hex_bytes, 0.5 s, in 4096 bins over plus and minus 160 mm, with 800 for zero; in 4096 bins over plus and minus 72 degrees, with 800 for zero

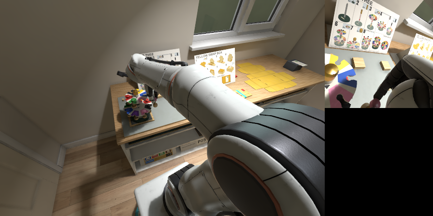R -42 476 538, 1 100 1, 39 -2 92, 7, tips 21 45 176, 22 83 178, 9 63 89, -14 60 80, -31 59 73. Camera 688, 0 72 69, 100 0 0

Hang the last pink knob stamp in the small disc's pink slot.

9DC66E73A80180177FFFF800800800800800800800800800800800800800800800
